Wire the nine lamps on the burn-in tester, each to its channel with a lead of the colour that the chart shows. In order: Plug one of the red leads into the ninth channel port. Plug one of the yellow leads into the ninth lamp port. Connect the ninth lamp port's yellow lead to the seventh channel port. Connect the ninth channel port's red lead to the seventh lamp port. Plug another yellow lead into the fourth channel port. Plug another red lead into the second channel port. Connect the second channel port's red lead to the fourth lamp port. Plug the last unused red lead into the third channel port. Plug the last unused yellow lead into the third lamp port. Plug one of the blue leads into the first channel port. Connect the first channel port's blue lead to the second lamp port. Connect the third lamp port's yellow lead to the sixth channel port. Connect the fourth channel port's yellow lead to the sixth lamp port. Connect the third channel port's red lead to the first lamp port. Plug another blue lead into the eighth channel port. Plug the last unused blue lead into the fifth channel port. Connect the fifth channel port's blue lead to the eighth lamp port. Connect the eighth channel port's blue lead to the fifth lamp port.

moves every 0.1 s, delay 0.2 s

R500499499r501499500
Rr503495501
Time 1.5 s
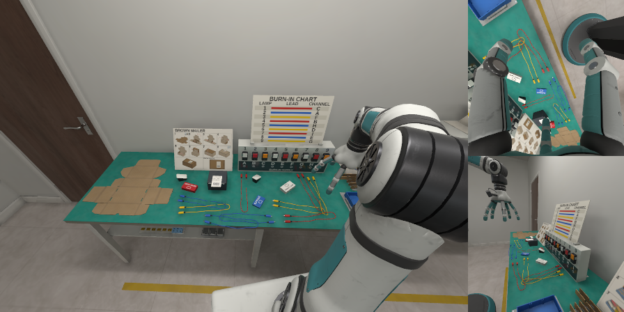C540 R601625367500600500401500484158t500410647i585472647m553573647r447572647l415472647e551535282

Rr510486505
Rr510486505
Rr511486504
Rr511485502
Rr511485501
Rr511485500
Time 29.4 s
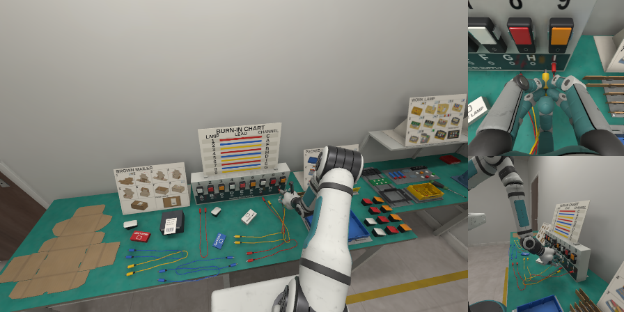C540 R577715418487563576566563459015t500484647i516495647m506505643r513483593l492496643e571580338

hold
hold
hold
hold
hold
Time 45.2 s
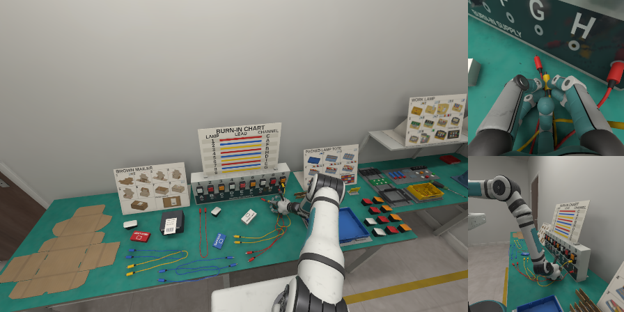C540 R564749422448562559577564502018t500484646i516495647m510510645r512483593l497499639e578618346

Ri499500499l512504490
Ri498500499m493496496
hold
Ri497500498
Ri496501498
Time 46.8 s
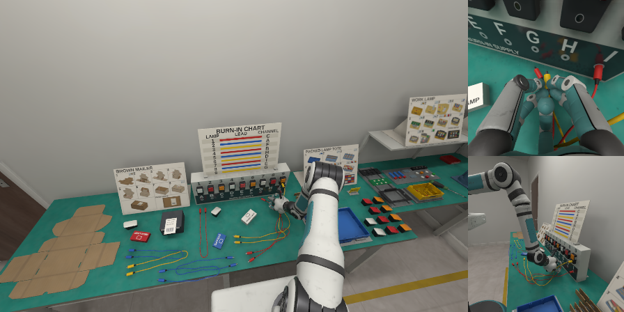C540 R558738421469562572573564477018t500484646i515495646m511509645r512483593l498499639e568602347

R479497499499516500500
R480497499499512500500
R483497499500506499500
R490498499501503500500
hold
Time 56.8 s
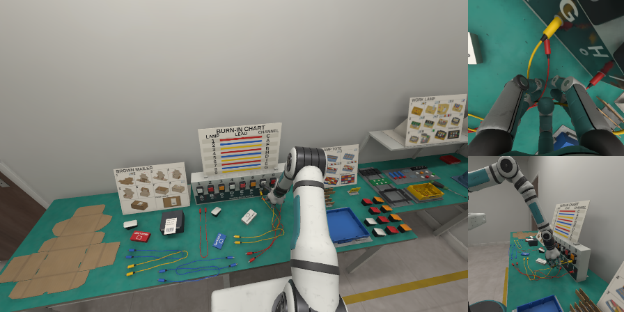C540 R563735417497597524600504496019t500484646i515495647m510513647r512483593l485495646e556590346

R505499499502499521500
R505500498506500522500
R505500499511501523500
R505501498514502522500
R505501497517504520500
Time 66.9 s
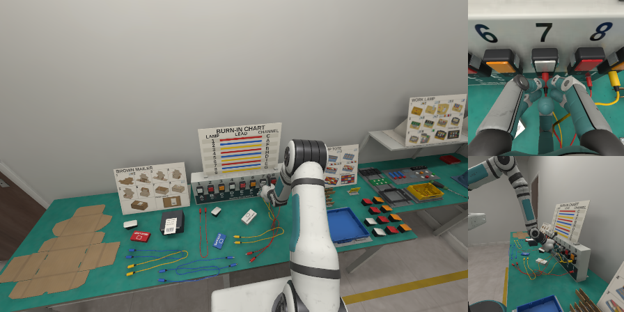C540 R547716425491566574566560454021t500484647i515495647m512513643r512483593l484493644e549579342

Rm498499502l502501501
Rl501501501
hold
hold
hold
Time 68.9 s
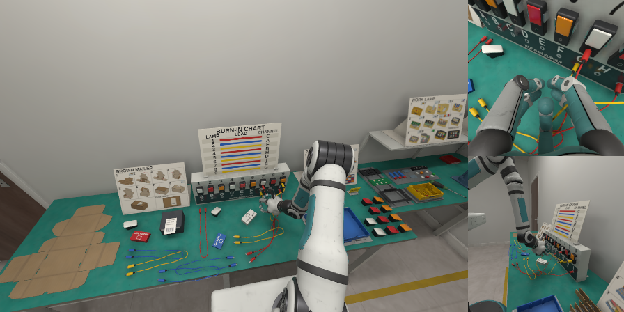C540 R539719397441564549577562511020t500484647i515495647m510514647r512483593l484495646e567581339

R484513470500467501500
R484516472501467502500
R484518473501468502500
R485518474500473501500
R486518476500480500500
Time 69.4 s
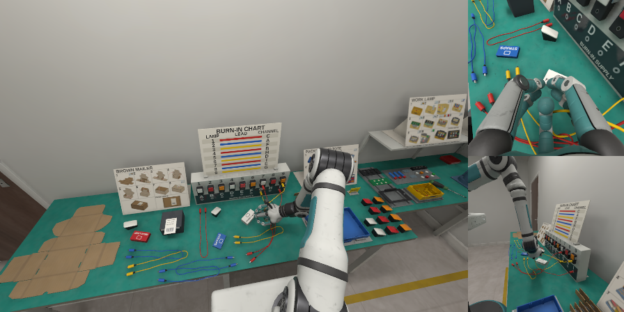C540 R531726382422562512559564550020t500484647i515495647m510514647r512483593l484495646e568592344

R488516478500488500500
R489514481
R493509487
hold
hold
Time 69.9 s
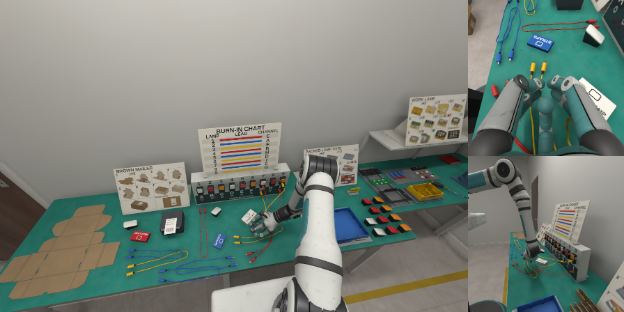C540 R525735370422562492544564563020t500484647i515495647m510514647r512483593l484495646e566599347

hold
hold
hold
hold
R508497502500503498500
R515495505499506496500
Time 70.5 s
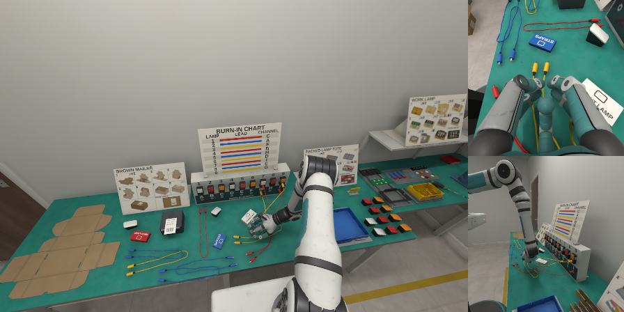C540 R525735369422562492544564563020t500484647i515495647m510514647r512483593l484495646e566599347

R517494506499509493500
R515495505498512490500
R515495505498513489500
R515495505498513489500
R514495505498513490500
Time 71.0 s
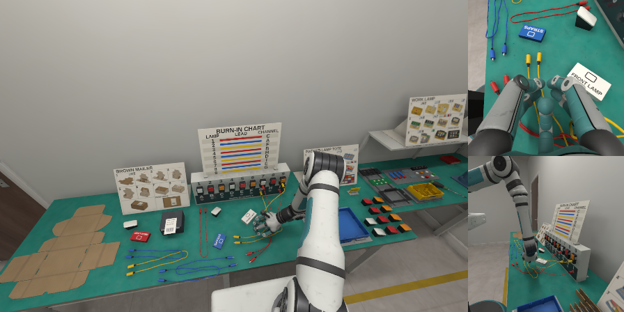C540 R533733373431572503563558552020t500484646i515495647m510514647r512483593l484495646e567590344

R514495505498514489500
R514495506498514489500
R514495506498513489500
R514495506498513489500
R514495505498513490500
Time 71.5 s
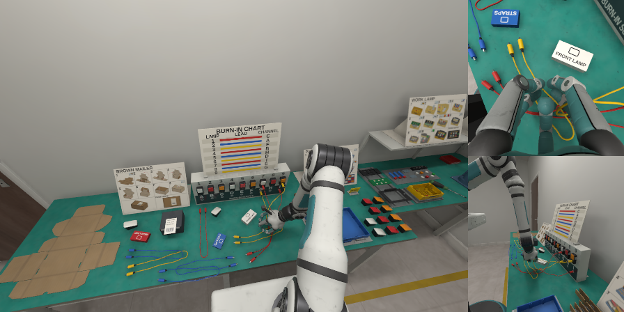C540 R542731377451585517585544529020t500484646i515495647m510513647r512483593l484495646e565581340

R514495506498511491500
R513495506498509493500
R508497503499505496500
R503499500500502498500
hold
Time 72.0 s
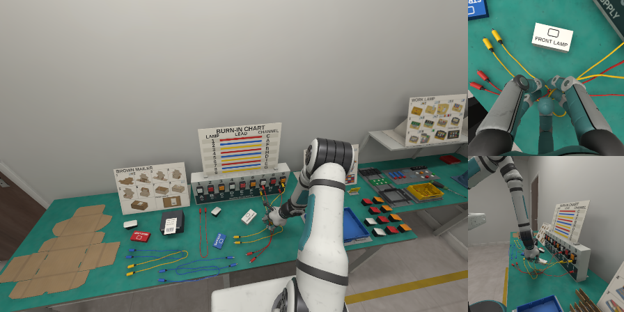C540 R548730380464591521593534513020t500484646i515495647m510513647r512483593l484495646e562575338

hold
Ri507498500m504506500
hold
Ri507498500m509513505
Ri507498499m510514505
Ri507498499m510514504
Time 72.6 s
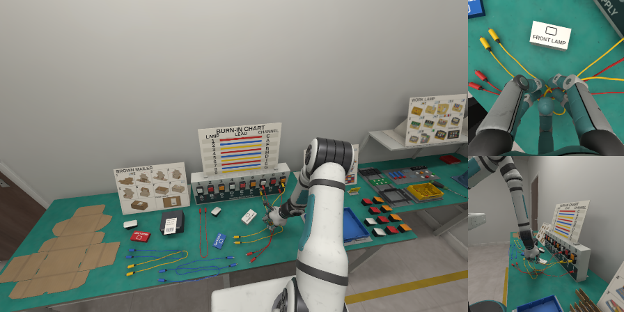C540 R548730380465591521594533513025t500484646i521493647m514520648r512483593l484495646e562575338

Ri507498499m511514503
Ri509497500m511514502
Ri510497501m511515501
Ri511496501m511515500
Ri511496501m511515499
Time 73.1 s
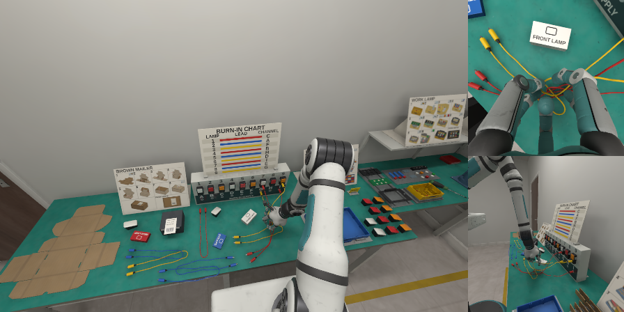C540 R548730380465591521594533513044t500484647i533490646m531542654r512483593l484495646e562575338

Ri511496500m511515497
Rm510515496
Ri490503500m503505497
Ri493502502m489485502
Ri493502502m489485503
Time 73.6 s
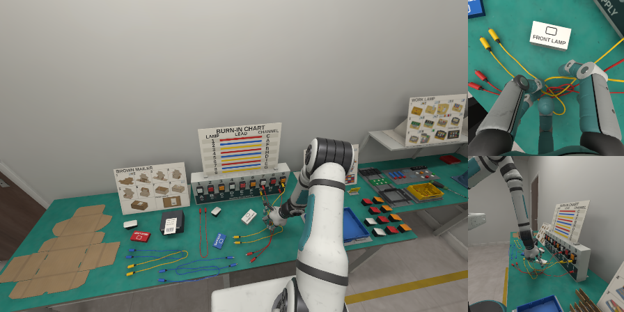C540 R548730380465591521594533513060t500484647i545485647m545563651r512483593l484495646e562575338

Ri493502501m490485501
Ri493502501m490485500
Ri493502501m489485499
Ri492503500m490486498
Ri491503499m490487497
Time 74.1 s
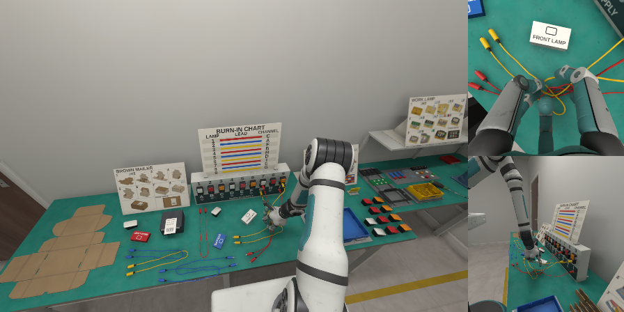C540 R548730380465591521594533513043t500484647i533489649m530541653r512483593l484495646e562575338

Ri490504498m491488497
Ri490504498m493490498
Ri492503498m493491498
Rm493491498
Rm494492498
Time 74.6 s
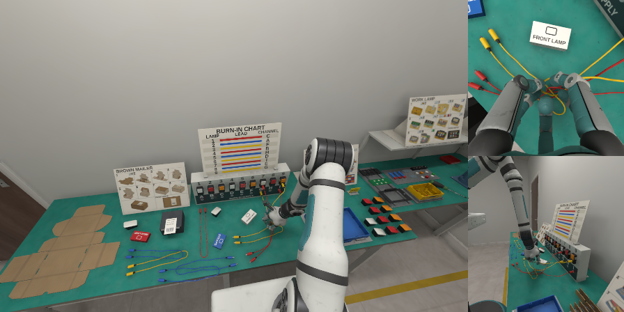C540 R548730380465591521594533513026t500484646i518494647m516521649r512483593l484495646e562575338

R499499499
R493500496501497502500i499500500m498497499
R486500492501494505500
R484501490502491508500
R485502490503489510500
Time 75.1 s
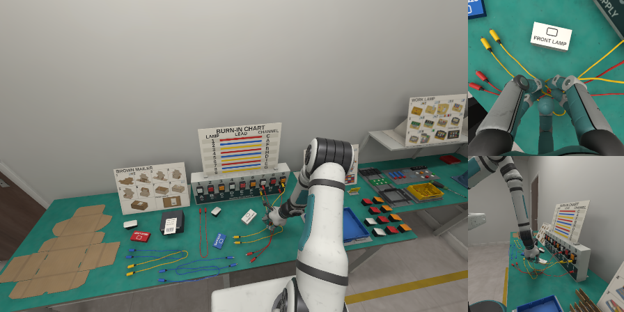C540 R546730379463590520592535516020t500484646i516495647m510514647r512483593l484495646e562576338

R486503491503488511500
R486504492503487512500
R486504492503487512500
R486504492503487512500
R486504492503487512500
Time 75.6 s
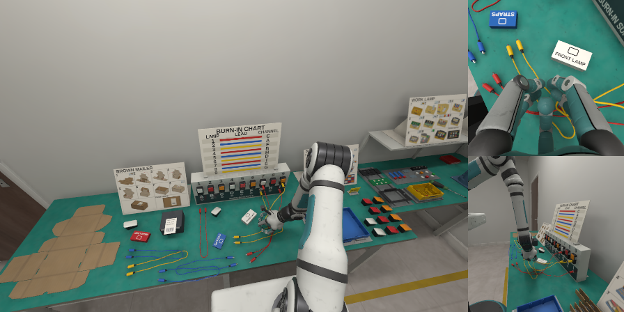C540 R537732374442580514579550537020t500484646i516495647m510514647r512483593l484495646e566584341

R486505492503487511500
R486505492503488511500
R486505492503488511500
R485504492502492508500
R485503492501496504500
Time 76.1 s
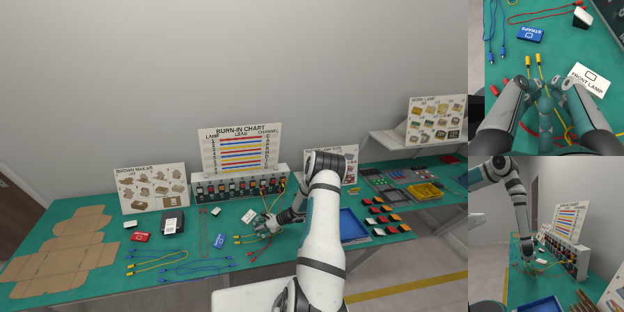C540 R529734370425566502556562556020t500484646i516495647m510514647r512483593l484495646e568595345

R490502494
hold
hold
hold
hold
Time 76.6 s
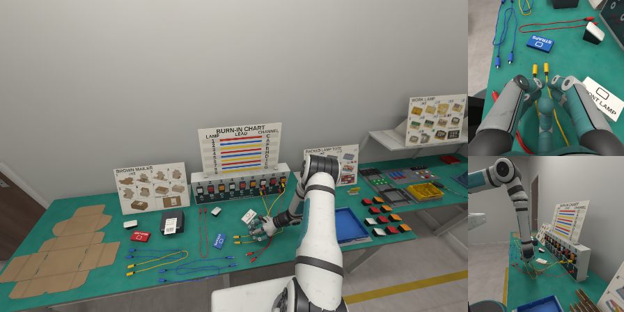C540 R524735367421562498549564560020t500484646i516495647m510514647r512483593l484495646e567597346

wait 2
R491503500500496500500
R480507500500493500500
R472511500500491500500
R470513501500490500500
R475518500500493501500
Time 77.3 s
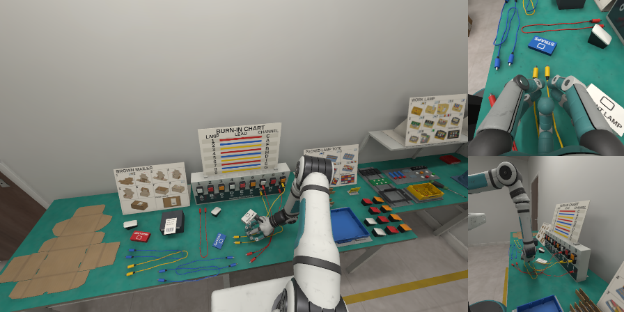C540 R517738368422562491543564564020t500484646i516495647m510514647r512483593l484495646e560601349

R483522499
R492520499
R497514499
R500507499
R500502498m499501500
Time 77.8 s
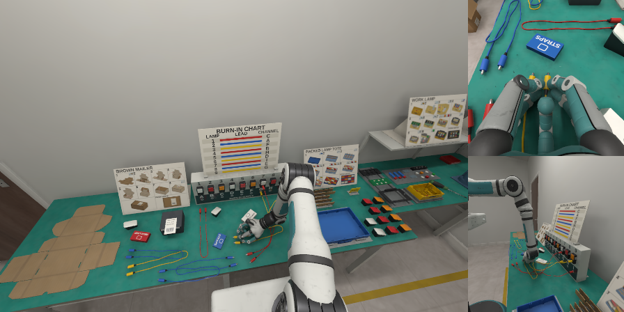C540 R509749368422561486538564566019t500484646i516495647m511511646r512483593l486494646e554611352

Rm497504501l497503502
Rm495506501l495504503
Rm494508501l493506503
Rm493510501l491506503
Rm493510501l489507503
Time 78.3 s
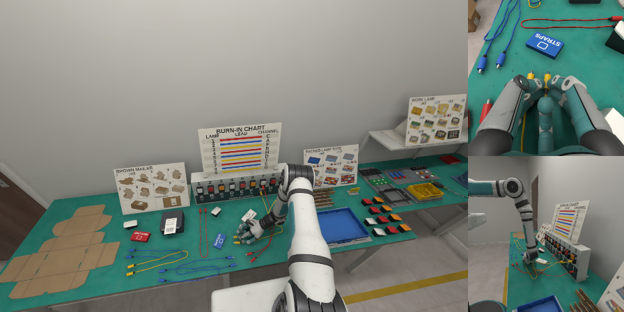C540 R509748368422561487538564566019t500484646i516495647m510512646r512483593l487494646e554611352

Rm490501500l499508501
Rm489491493l513508492
Rm489492493
Rm495497496l507505495
Rm495501498l503506497
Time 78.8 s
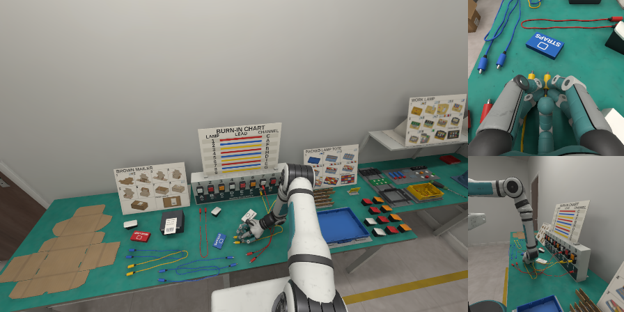C540 R509749368422561486539564566015t500484646i516495647m505508644r512483593l491497644e554612352

Rm495501499
Rl502506498
hold
hold
hold
Rm492488490l514504490
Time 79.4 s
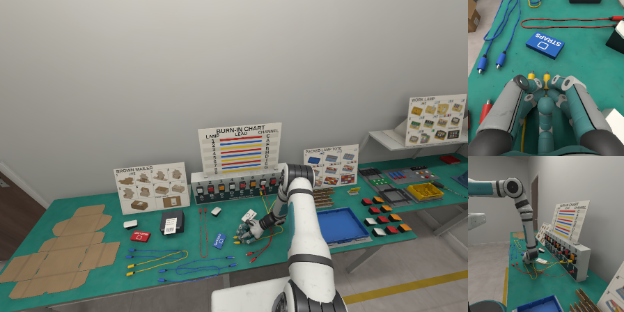C540 R509749368422561487539564566015t500484646i516495647m505509644r512483593l491498644e554612352

hold
hold
Rm491491492l511506492
hold
hold
hold
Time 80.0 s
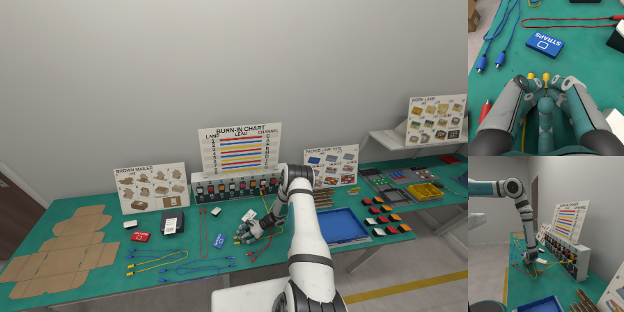C540 R509749367422561487539564566015t500484647i516495647m507506643r512483593l493496643e554612352

hold
hold
R502489501
R503480502500500498500
R502479503497501492500
R499484504493502485500
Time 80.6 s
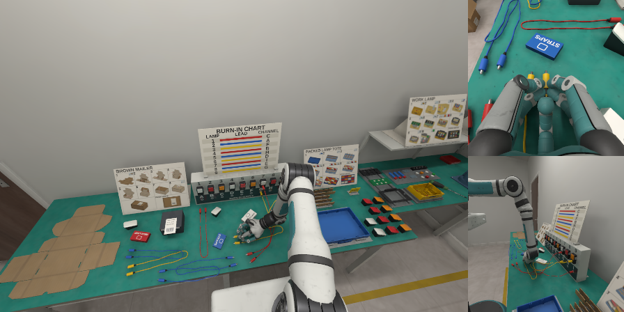C540 R509745368423562487540564566015t500484647i516495647m507506643r512483593l493496643e554607351

R497485509492504477500
R495486512493506472500
R493488515497510471500
R492491517501513473500
R492493517504516476500
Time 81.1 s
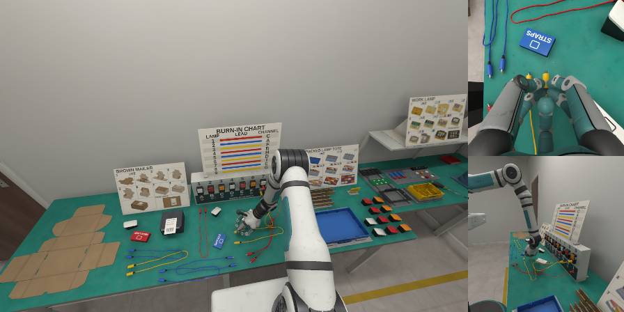C540 R508738374453587485570547554015t500484647i516495647m507506643r512483593l493496643e539588347

R493496516507517479500
R494497515510518484500
R495497514511519488500
R496498511510516492500
R497499507507510496500
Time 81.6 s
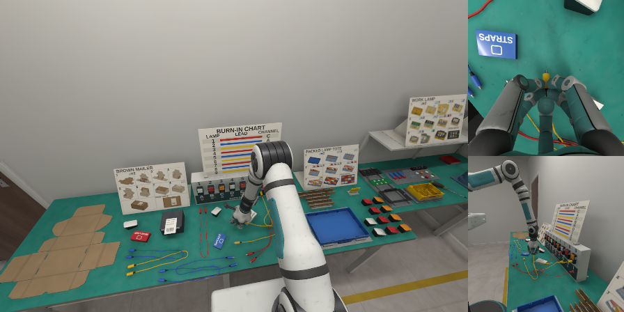C540 R506737383484598508594513530015t500484647i516495647m507506643r512483593l493496643e524580342

R500499503505506498500
R500499502504505499500
R500499502504505500500
R501500502503505500500
R502500501503504499500
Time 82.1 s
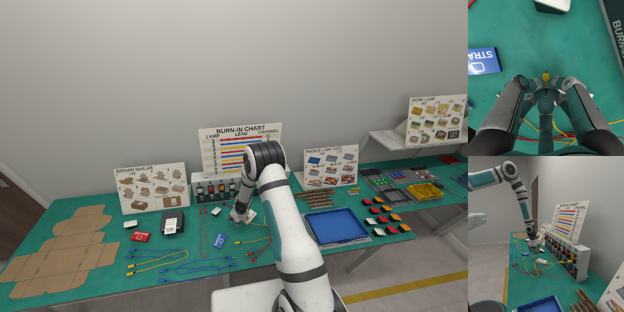C540 R505736387491598520598506517015t500484647i516495647m507506643r512483593l493496643e520580340

R501499501503504498500
R499498502504504499500
R498499503504505500500
R499499502504505501500
R500499504506507501500
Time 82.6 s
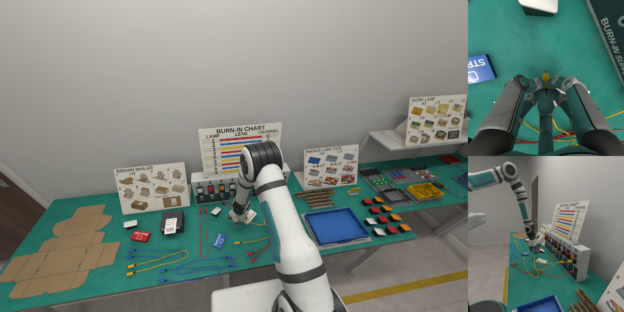C540 R504736389494597525600504509015t500484647i516495647m507506643r512483593l493496643e518580340

R499499509512514502500
R497499514517520503500
R496498515518521507500
R497498515518521511500
R498498516518520516500
